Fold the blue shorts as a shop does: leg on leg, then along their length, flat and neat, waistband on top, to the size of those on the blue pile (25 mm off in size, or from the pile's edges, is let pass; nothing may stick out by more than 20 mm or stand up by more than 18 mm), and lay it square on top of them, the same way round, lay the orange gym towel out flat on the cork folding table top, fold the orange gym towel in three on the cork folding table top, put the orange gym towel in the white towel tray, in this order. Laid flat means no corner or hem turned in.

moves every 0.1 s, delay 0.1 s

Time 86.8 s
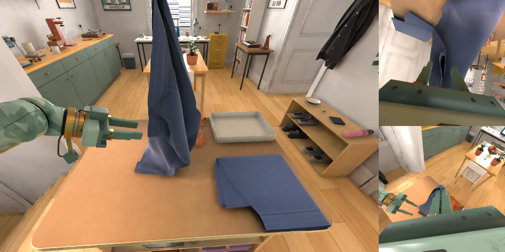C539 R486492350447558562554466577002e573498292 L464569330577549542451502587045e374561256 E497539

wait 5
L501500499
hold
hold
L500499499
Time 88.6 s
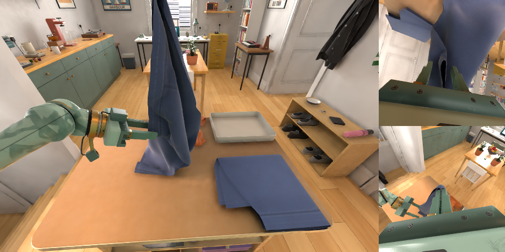C539 R486492350447558562554466577002e573498292 L473574335577549541452502588045e380565263 E497538

L507503503
L504501502
L502500500
hold
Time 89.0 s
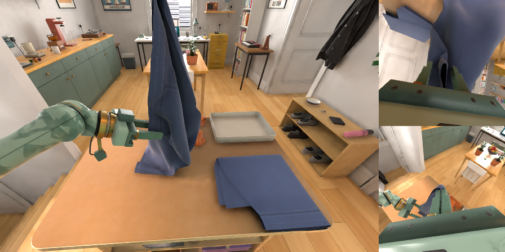C539 R486492350447557562554466577002e573498292 L476575336577549542451502587045e382566266 E497538

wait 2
L500500500500500500485
hold
L500499499
hold
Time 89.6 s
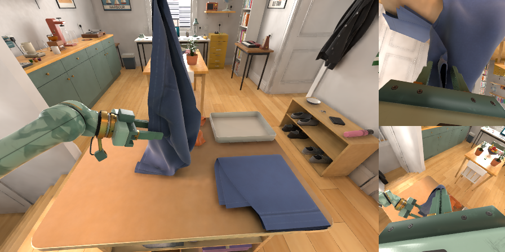C539 R486492350447557562554466577002e573498292 L476576336577549542451502587045e383566266 E497538

hold
hold
L501499499500500500485
hold
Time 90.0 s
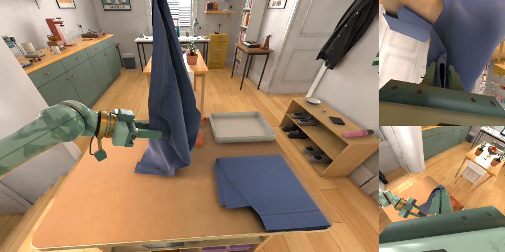C539 R486492350447557562554466577002e573498292 L476576336577549542451502587030e383566266 E497538

hold
hold
L500500500500500500493
L500500500500500500493
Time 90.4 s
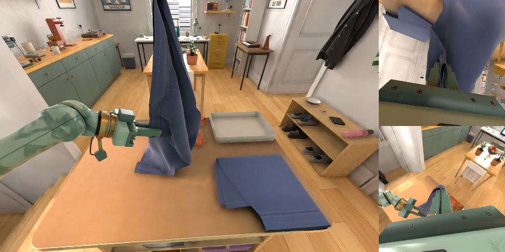C539 R486492350447557562554466577002e573498292 L476575336577549542451502587015e383566266 E497538

L500500499500500500495
hold
L500499499
hold
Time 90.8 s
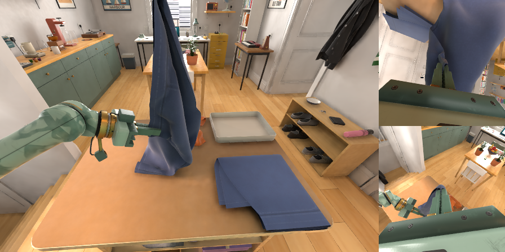C539 R486492350447557562554466577002e573498292 L476576336577549542451502587003e383566266 E497538

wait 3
R501499498501500499500 L494498499502501503500
R501500498501499498500 L487496499504502505500
R502500497501499497500 L479494498505502507500
R502501497502499495500 L472492498507503510500
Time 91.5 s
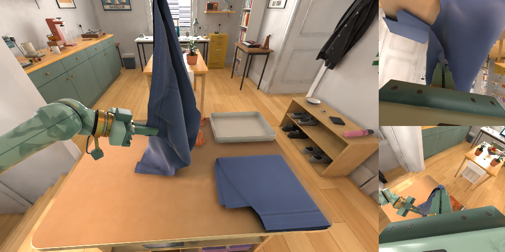C539 R486492350448558562553464577002e573498292 L473575336576550542453498588003e381565265 E497538

R503501496502498495500 L469488498509504512500
R503502495502498495500 L469487499509504513500
R504502495502498494500 L470486499509504513500
R504503495502498494500 L470484499509504512500
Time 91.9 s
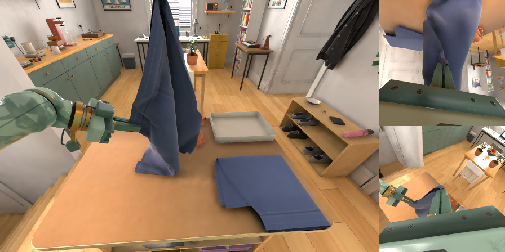C539 R488493349451560563548459577002e573497291 L461571335569558544459480589003e376559260 E497538

R503503494502498495500 L470482498509504512500
R504503494502498495500 L472481498510503513500
R505503494502498494500 L474480498510503513500
R505504494502498494500 L475480498509504513500
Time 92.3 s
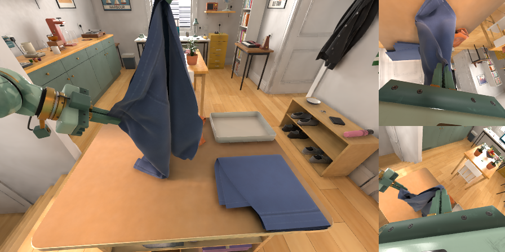C539 R489495347454562563541452577002e575496290 L448563335560563549470461587003e372553255 E497538

R505504494502498494500 L476479499509504512500
R505504494502498494500 L477478499509503512500
R505504493502499493500 L479477498506500511500
R505505492501499491500 L480475497503496510500
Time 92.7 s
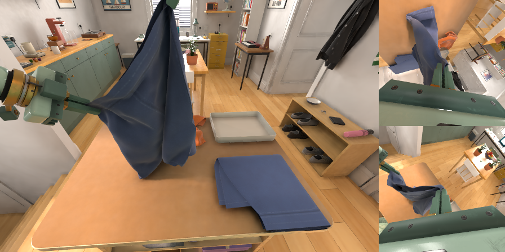C539 R491497345458564564534446577002e576494289 L437554334551567555484445582003e370548252 E497538

R506505492501498490500 L480474497502495510500
R507505492501498490500 L480472497502495510500
R508507492501498491500 L481470497502494510500
R507507491501498491500 L482468496502494510500
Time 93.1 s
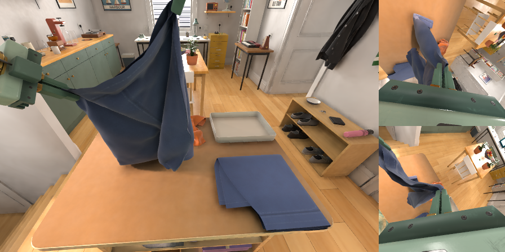C539 R494500342466569564525441577002e576492287 L428543333537571560488440579003e370542252 E497538

R508507491501499490500 L483466495502494509500
R508507491501499490500 L484464495501494509500
R508507490500498490500 L485463495501494510500
R509508490500498490500 L486461495502494510500
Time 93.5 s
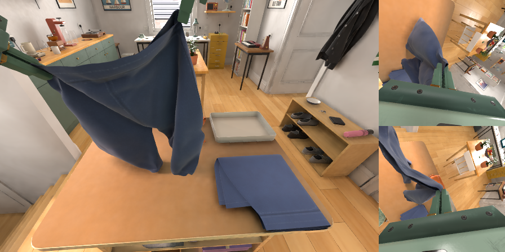C539 R497504338474572565514436576002e577489285 L420528331521574564490437577003e372534255 E497538

R509507491501498491500 L488463495502495509500
R508506491501499492500 L490467495502496507500
R506504493500499494500 L493475496502497506500
R503503495500499496500 L495484497501497504500
